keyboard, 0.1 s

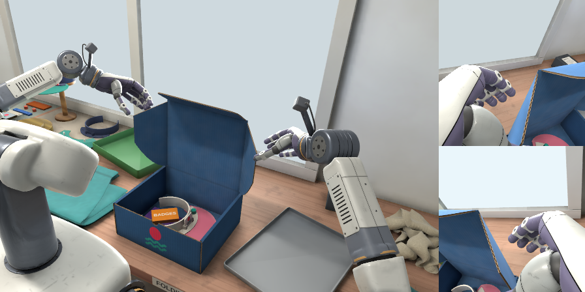R 137 419 756, -72 60 35, 43 0 90, 70, tips 15 4 124, 21 88 126, 4 90 125, -12 90 122, -28 91 109. L -220 413 969, 61 64 -47, -61 0 -80, 70, tips 15 -4 125, 21 -88 125, 4 -89 125, -13 -90 122, -27 -91 108. Camera 739, 3 48 88, 100 -6 0

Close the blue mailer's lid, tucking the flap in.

R> d4 r1 w11 k1 q4 l2 x1 L> d10 f1 w7 i1 e4 j1 x1
